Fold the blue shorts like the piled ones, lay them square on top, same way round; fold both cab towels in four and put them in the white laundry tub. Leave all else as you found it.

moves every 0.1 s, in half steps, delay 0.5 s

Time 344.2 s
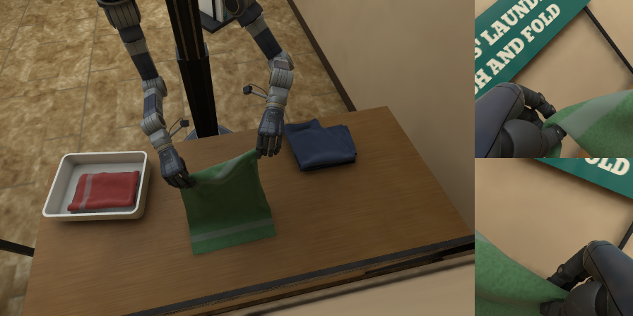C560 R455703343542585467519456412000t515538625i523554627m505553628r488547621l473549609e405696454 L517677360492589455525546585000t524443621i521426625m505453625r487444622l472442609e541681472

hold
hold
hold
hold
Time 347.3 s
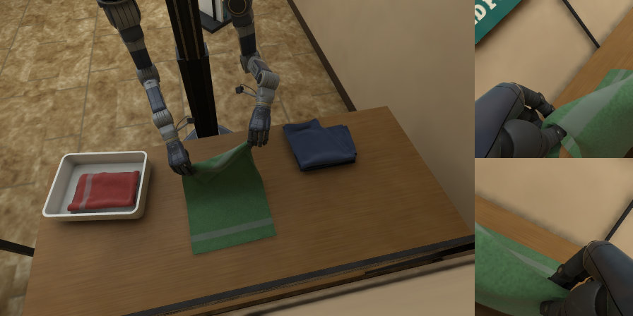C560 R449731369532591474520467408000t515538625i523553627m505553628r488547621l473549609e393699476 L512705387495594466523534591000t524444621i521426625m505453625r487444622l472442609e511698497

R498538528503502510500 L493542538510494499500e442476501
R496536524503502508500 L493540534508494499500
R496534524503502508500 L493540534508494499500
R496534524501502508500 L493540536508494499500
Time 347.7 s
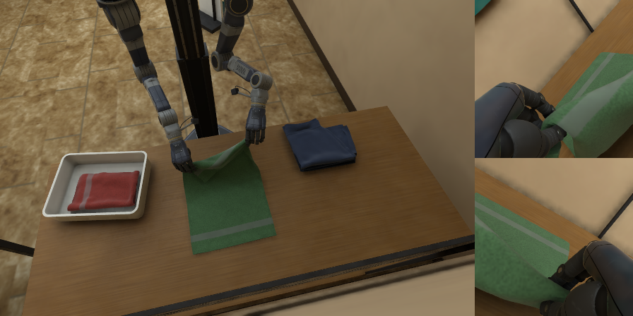C560 R446743378524594478520473406000t515538625i523553627m505553628r488547621l473549609e389698481 L510718398498596472517528594000t524444621i521426625m505453625r487444622l472442609e479696498

R496532524501502506500 L493536534508494499500
R497520516502502504500 L494520520
R499506506502500502500 L497506508
hold
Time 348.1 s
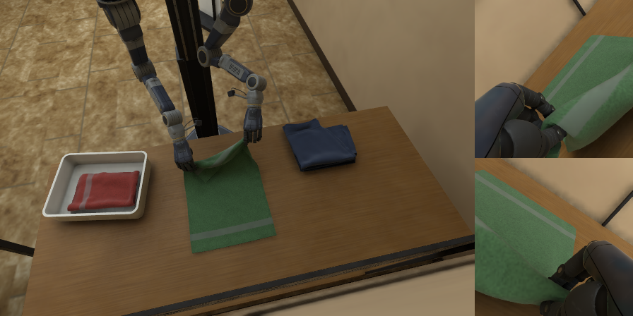C560 R445752384517597480521477405000t515538625i523553627m505553628r488547621l473549609e388698483 L508728407501598478513522597000t524444621i521426625m505453625r487444622l472442609e464691499

hold
hold
hold
L502498500
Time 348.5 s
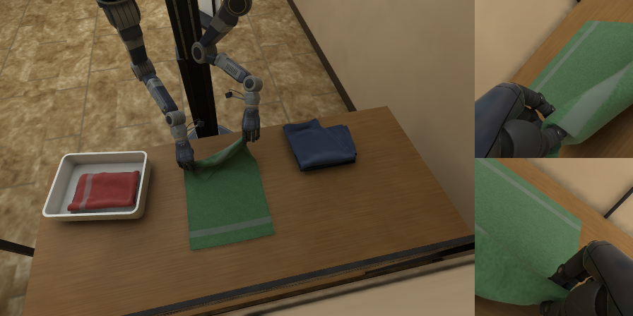C560 R444758388513597481520479404000t515538625i523553627m505553628r488547621l473549609e387697484 L507734412502598482510517598000t524444621i521427625m505453626r487444622l472442609e458687501

hold
hold
L502498502
hold
hold
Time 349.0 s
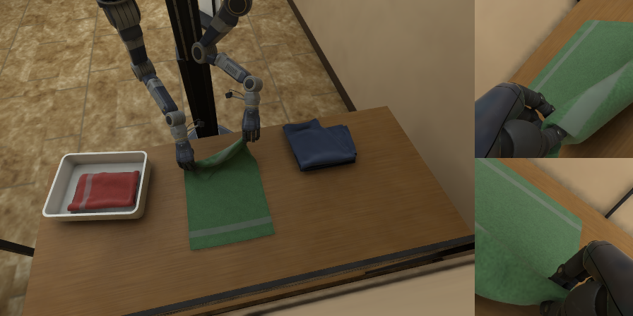C560 R445758388513597482521479404000t515538625i523553627m505553628r488547621l473549609e387697484 L507734412502598482510517598000t524444621i521427625m505453626r487444622l472442609e458687501

Rt503527488i497484493m499489494r500501501l499502500 L500500502t494491495m500505497r500499500l500499500
Rt501510496i498499499m498503499r498513503l496511503 L500502504t493509502i499500500m499491501r500489501l500493502
R500498504t500483500i498521501m499524500r498532502l497527503 Lt492531505i500490500m498471503r500480501l499477502
Rt500467500i499534500m500536500r500534500l500531501 L500502502t492544505i500485500m499463501r500470500l499475500
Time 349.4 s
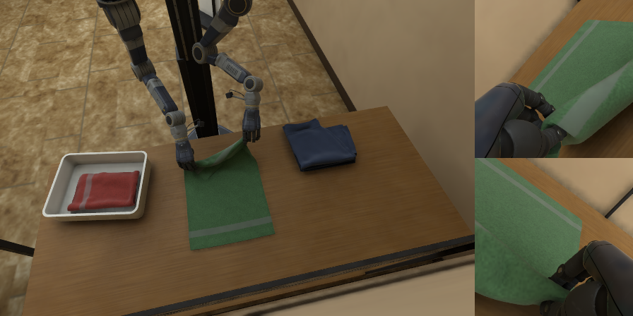C560 R445758388513597482521479404000t515538625i523553627m505553627r488547621l473549609e387697484 L507734412502598482510517598000t524444621i521427625m505453626r487444622l472442609e458687500

R500500504t501465500i499528499m501528498r501527498l503527497 L500502502t493548501i500486500m500469499r500478499l500479498
Rt500480499i498518498m501515497l502515497 L500502504t498527498i500493500m501486497r500489499l502489497
Rt500494499i498506498r501506499l502509497 L500502504t499511499i500499500m500492499r500496499l502494498
R500498504 Lm500496500
L500502504m500498500l501500500
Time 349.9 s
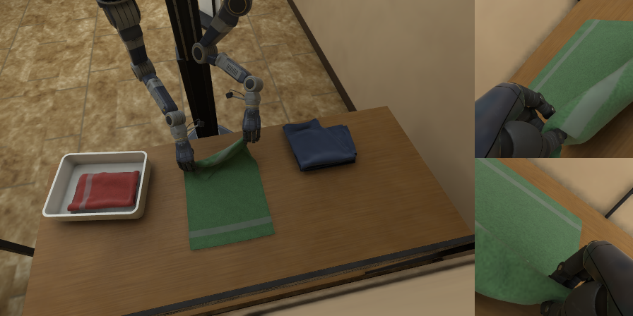C560 R445758388513597482521479404007t514537624i523558627m503560627r486561624l469561612e387697484 L507734412502598482510517598002t521452622i521424625m504444626r487433623l471432612e458687500

Lt500499500l500501501
R500500504 L500502504
Ll499499500
L502502502
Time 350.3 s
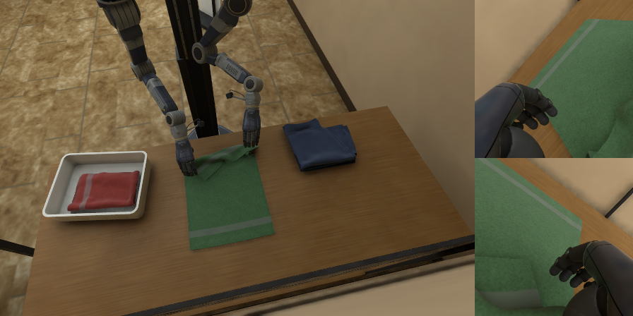C560 R445758388513597482521479404068t515505624i521588626m504589625r487588622l472588610e387697485 L507735412502598482510517598068t515496624i521411625m504413625r487412622l472411609e458687501

R498498506 L502500504
R497492516500500502500 L501494510500498502500e490496495
R496488526502500504500 L499486514502496502500e486494495
R493486530502502504500 L499482514504496502500e490494497
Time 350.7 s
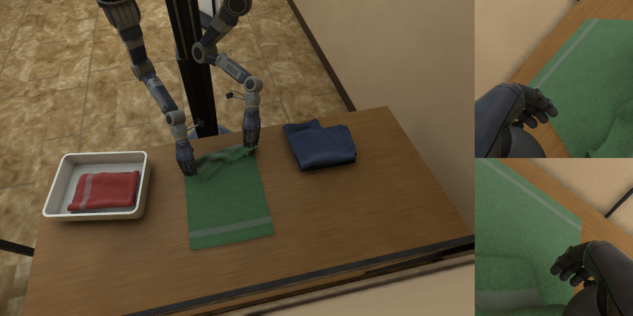C560 R444758389513597482521479404069t515505624i521588625m504589625r488589622l473588609e386697485 L507736413502598482510517598068t515495625i521412625m504411625r487411622l473410609e458687501

R493484532502502504500 L499480514504496504500
R493486532501500506500 L503482516504496502500
R495482530503500506500 L503482514504496502500
R490462529505502508500e479494510 L502472504504494502500
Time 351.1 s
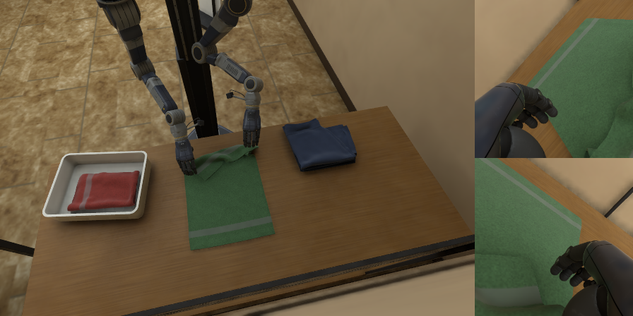C560 R444757390512598482521479404069t515505624i521588625m504589625r488589622l473588609e385697486 L508736413501598482510517598068t515495625i521412625m504412625r487411622l472409609e457687500

R482440527505502508500 L502462494504490500500
R485432513505500506500 L505458490504490500500
R494430496508500505500 L505458488504490500500e506504482
R499432488508500503500 L507458489504490500500
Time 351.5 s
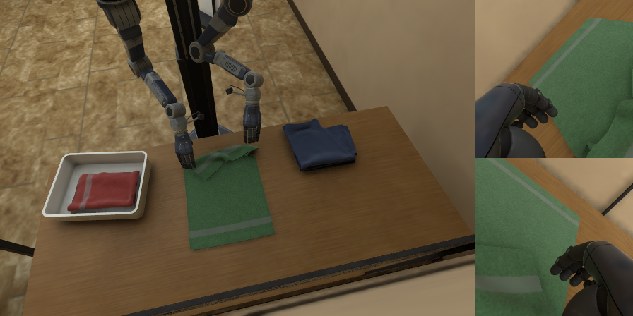C560 R443754397508598483521481404069t515505624i521588625m504589625r488589622l474588609e382696490 L508732417500599485506515599068t515495625i521412625m504411625r487411622l472409609e455686500

R499438488506500501500 L507462491504490500500
R501462494504500500500 L504476494
R500486500 L500492500500498500500
hold
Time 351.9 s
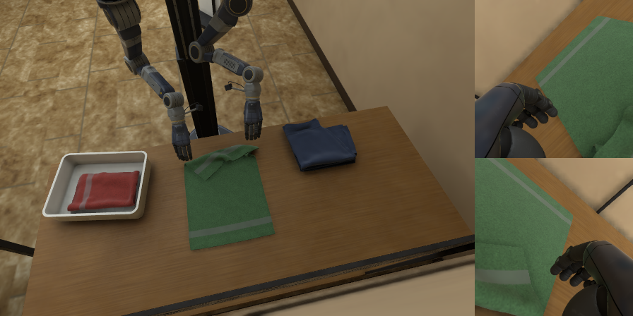C560 R439743402503599487521486403069t515505624i521588625m504589625r488589622l474588609e379695492 L508724416500599488500512599068t515495625i521412625m504411625r487411622l472409609e455686499

hold
hold
hold
R502500500
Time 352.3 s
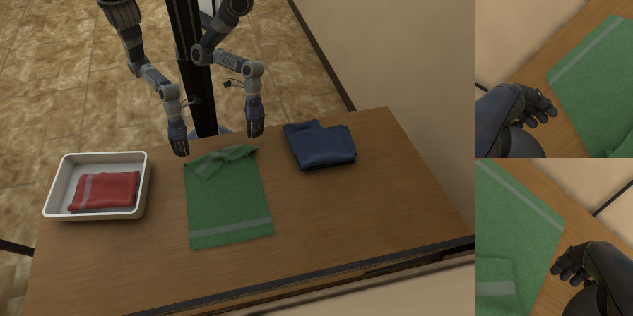C560 R439731399502600491521491403069t515505624i521588625m504589625r488589622l474588609e382696488 L510717413500600491493509599068t515495625i521412625m504411625r487411622l472409609e457687496

R502500500 L500500502
R502500500 L500500502
hold
hold
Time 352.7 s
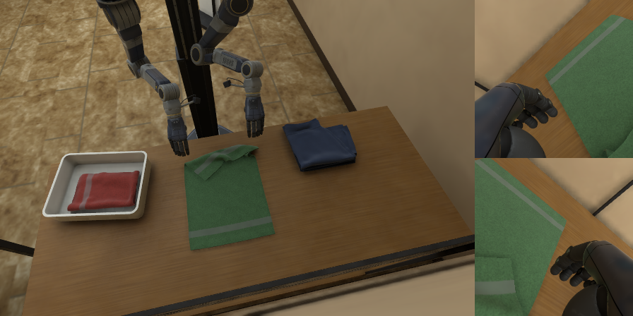C560 R439730399502600491521491403069t515505624i521588625m504589625r488589622l474588609e382696488 L509717414501600491493509599068t515495625i521412625m504411625r487411622l472409609e457687496

L500500502
Le517510513
Le538520527
Le545522532
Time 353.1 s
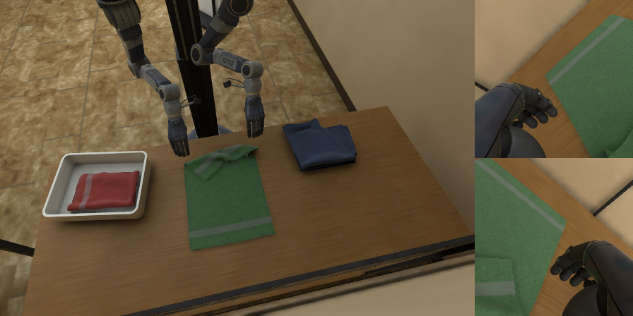C560 R439731399502600491521491403069t515505624i521588625m504589625r488589622l474588609e383696488 L509717413501600491493509599068t515495625i521412625m504411625r487411622l472409609e457687496

Le544520530
Le542516526
Le540514521
Le539512519
Le535510517
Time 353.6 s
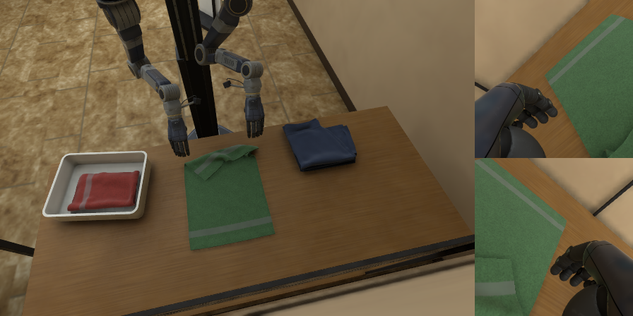C560 R439731399502600491521491403069t515505624i521588625m504589625r488589622l474588609e383696488 L509717413501600491493509599068t515495625i521412625m504411625r487411622l472409609e461689499

R501502492t500502500i500498500m500499500r500496500l499499500 L503506492r500504500l501504501e543512510
R503512468502500500500t500509500i500494500m500498500 L507528464502496500500t501493500i500504500m500502500e559518491
R507522446504502500500t500503500i500497500r500499500l499502499 L513546441504492500500t500499500i500502500r500502500l500501500
R507526436504502500500t500506500i500496500m500498500r500499500l499502499 L516552433504492500500t500495500i500503500m500502500r500501500l500501500
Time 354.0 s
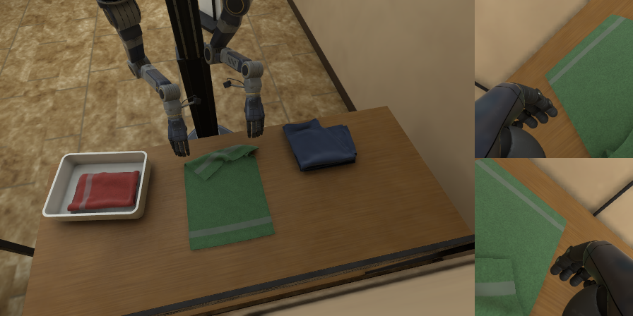C560 R439731399502600491521491403069t515505624i521588625m504589625r488589622l474588609e383696488 L509717413501600491493509599068t515495625i521412625m504411625r487411622l472409609e470693505

R505526436504502502500t500499500i500500501m500497500 L514552433504494500500t501481498i500511499m500507499
R505524438504502502500l499503499 L512550435504494500500t500498500i500502500m500501500l500501500
R505526444504502500500i500501500 L511548441504492500500t500505500i500498500m500501500
R504532456 L508550454
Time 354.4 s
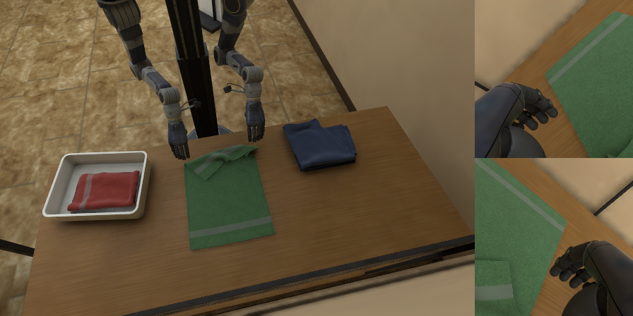C560 R440732394502600493521492402061t515510624i521585625m504588625r488586622l473584610e385697486 L510721408500600492491508599063t515492625i521414625m504412625r487414622l473413610e480696506

R505536464502500500500 L505552464500498500500
R503536466 L503554468502498500500
R503536466502502500500 L503552468502498500500
R503538466 L505552468502498500500
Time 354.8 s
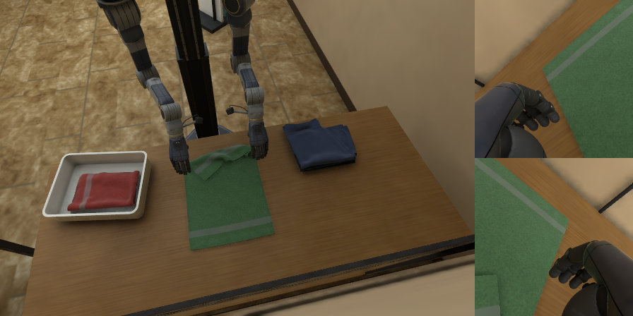C560 R441739380500600496519497402059t515510624i521584626m504585625r488585622l473584611e394699475 L514733393501600497485503599050t515483624i521419625m504416625r487414622l473414609e499699497

R503536470 L506550472
R501534484500500500500 L503542486
R500528498 L498528498
R500514504 L498512504
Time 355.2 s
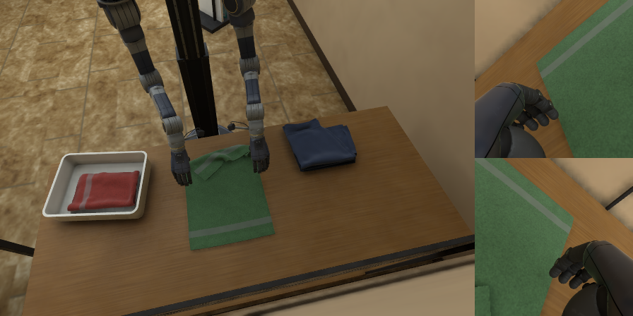C560 R442746372500600499519499402060t515510624i521584625m504585625r488585622l473584611e399699467 L515744385500600499483501599060t515491625i521416625m504416625r487415622l473413609e510698490

hold
hold
hold
R498520498 L498520500
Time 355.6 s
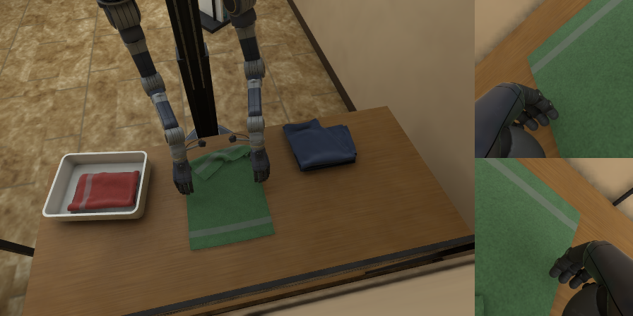C560 R443755365500600500518500402060t515510624i521584625m504585625r488585622l473584611e402698461 L516755379500600500482500598060t515491625i521416625m504416625r487415622l473413609e515696483

R498538496 L498538500
R498532498 L498532500
R498518502 L500518502
R498512504 L500512502
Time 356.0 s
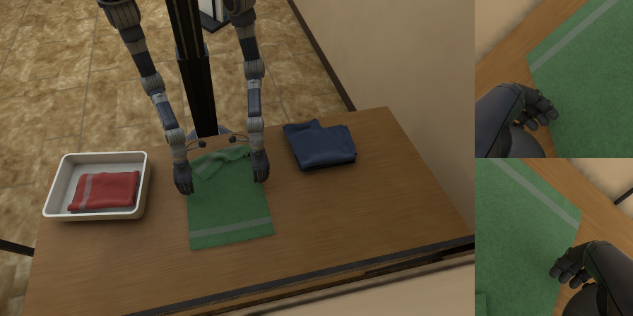C560 R443757366500600500518500402060t515510624i521584625m504585625r488585622l473584611e402698461 L516757379500600500482500598060t515491625i521416625m504416625r487415622l473413609e515697483

R498510504 L498510504
R500506502 L498506502
Lm500499500
Rm499500500
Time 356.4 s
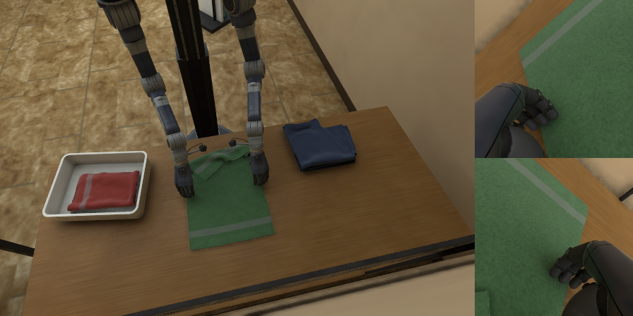C560 R443763365500600500518500402060t515510624i521584625m504585625r488585622l473584611e403698460 L516763379500600500482500598060t515491625i521416625m504416625r487415622l473413609e515696482

hold
Rt500504500i500496500m500496500r500496500l499503499 Lt500496500i500504501m500504501r500504500l500504500
Rt500505500i500495500m500495500l499502499 Lt500495500i500505500m500505500r500505500
R498504502i500495500r500495500l499502499 Lm500505500r500505500l500504500
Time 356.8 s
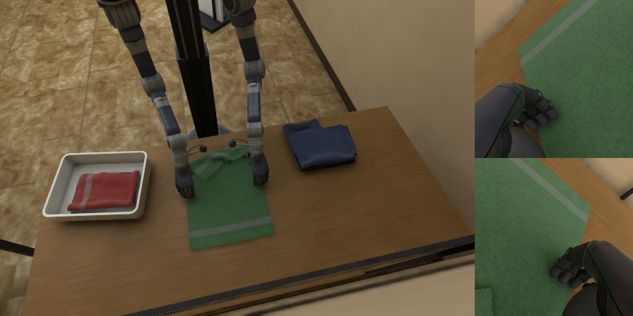C560 R443765365500600500518500402060t515510624i521584625m504585625r488585622l473584611e403698460 L516765379500600499482501598060t515491625i521416625m504416625r487415622l473413609e515696481

Rt500505500i500495500m500495500r500495500l499503498 Lt500496500i500504500m500505500r500505500l500504500
Ri500495500m500495500r500495500l499503498 L500504504t500496500i500505500m500505500r500505500l500504500
Rt500505500i500495500r500495500l499503498 Lt500496500m500505500r500505500l500504500
Ri500495500m500496500r500494500l499508498 Lt500496500i500505500m500505500r500505500l500504500
Rt500505500i500495500m500496500r500494500 Lt500495500i500505500m500505500r500505500l500504500
Ri500495500m500496500r500494500 Li500505500m500505500r500505500l500504500
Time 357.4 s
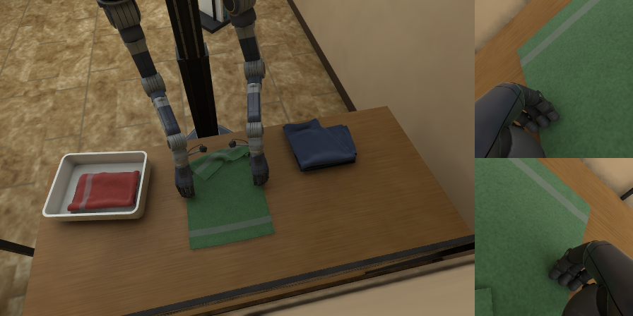C560 R443765365500600499518499402053t515512624i521580625m504581625r488581622l473582611e403698459 L516765379500600499482501598054t515488625i521419625m504420625r487419622l473418609e515696481

Rt501505500i500495500m500496500r500494500 Lt500495500i500505500m500505500r500505500l500504500
Rt501505500i500495500m500496501r500494500 Lt500495500i500506500m500505500r500505500l500504500
Ri500495500m500496501r500494500 Lt500494500i500506500m500505500r500505500l500504500
Rt500505500i500495500m500496500r500494500 Lt500494500i500506500m500505500r500505500l500505500
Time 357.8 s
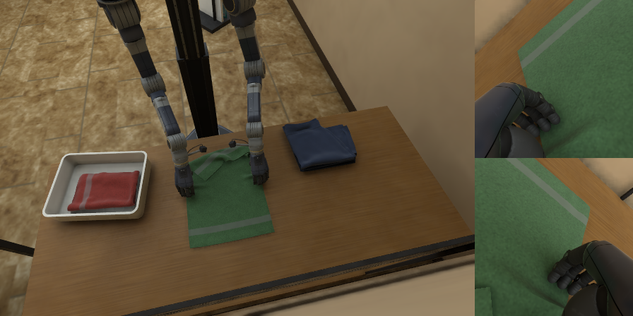C560 R443765365500600499518500402046t514515624i521575625m504576625r488574622l473584611e403698459 L516765379500600499482501598046t515486625i521424625m504425625r487425622l473423609e515696481

Rt500505500i501494500m500495500r500494499 Lt500494500i500506500m500505500r500505500l500505500
Rt500505500i501494500m500495500r500494499 Lt500493500i500506500m500505500r500505500l500506500
Rt500505500i500494500m500495500r500494500 Lt500493499i500507499m500505500r500505500l500506500
Rt500506500i500494500m500495500 Lt500493499i500507499m500505500r500505500l500506500
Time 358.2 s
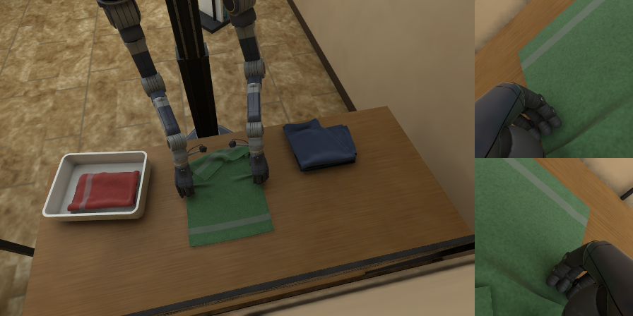C560 R443765365500600500518500402037t515518624i521570625m504571625r488567622l472590609e403698459 L516765379500600499482501598037t515482625i521429626m504431625r487432622l472428609e515696481

Rt500506500i500493500m500495500r500495500 Lt500493500i500506500m500505500r500505500l500506500
Rt500506499i500493499m500495500r500495500 Li500505500m500505500r500505500l500506500
Rt500507499i500492499m500495500r500495500 Lt500494500i500506500m500506500r500505500l500506500
Ri500493499m500495500r500495500 L500506504t500493499i500507499m500506499r500505500l500506500
